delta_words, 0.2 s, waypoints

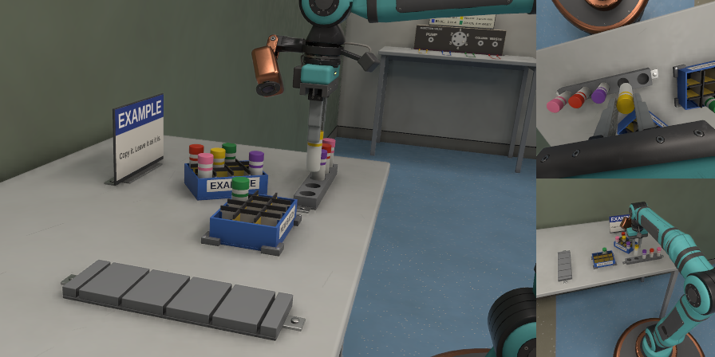R 96 222 1007, 0 100 0, -26 0 -96, 26. Camera 342, 2 29 96, 100 -6 0

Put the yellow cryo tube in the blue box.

R left 23 up 10 near 42 tipaway 0 close 5
